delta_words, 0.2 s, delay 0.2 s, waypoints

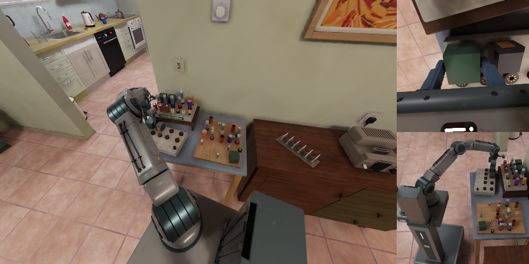R -334 681 734, 0 100 0, 94 0 -35, 60. Base. Head -67 47. Camera 773, 0 73 68, 100 0 0

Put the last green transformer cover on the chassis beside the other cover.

R right 2 up 37 near 1 tipaway 0 B500500500 E500500
